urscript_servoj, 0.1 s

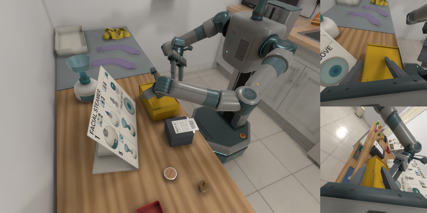R joints 48 32 -47 130 -126 62 -32, 564 31 128, 42 79 -45, 75 -3 66, 56. L joints 81 26 -76 68 117 -70 -44, 729 27 91, -6 -71 -70, -97 -12 20, 85. Torso joints 588. Base. Camera 1039 751 742, -33 -64 -69, -90 43 3
servoj([0.8341, 0.5578, -0.8156, 2.2640, -2.1997, 1.0838, -0.5600]) # right
rq_move(144) # right
servoj([1.4054, 0.4597, -1.3233, 1.1826, 2.0418, -1.2264, -0.7619]) # left
rq_move(85) # left
set_torso([0.588])
set_base([0.000, 0.000, 0.0000])

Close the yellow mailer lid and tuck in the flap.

servoj([1.4498, 0.4638, -1.3244, 1.1892, 2.0474, -1.2500, -0.7363]) # left
set_base([0.000, 0.000, 0.0003])
